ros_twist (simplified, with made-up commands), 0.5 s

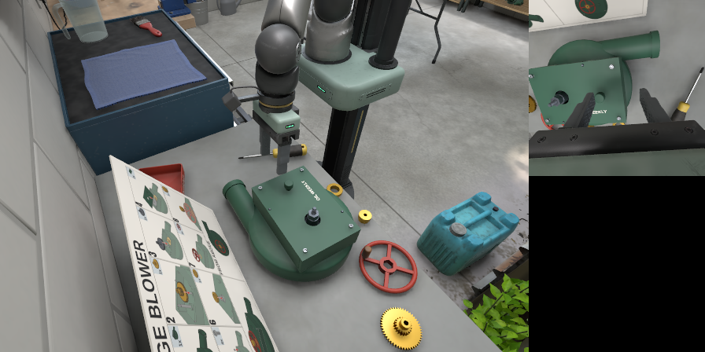R 465 362 176, 11 12 -99, -6 -99 -13, 66. Camera 704 757 629, -32 -59 -74, -87 50 -2

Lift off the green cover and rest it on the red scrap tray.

twist: {linear: {x: -0.023, y: 0.043, z: -0.046}, angular: {x: -0.11, y: 0.17, z: 0.09}}
gripper: {position: 0.066}
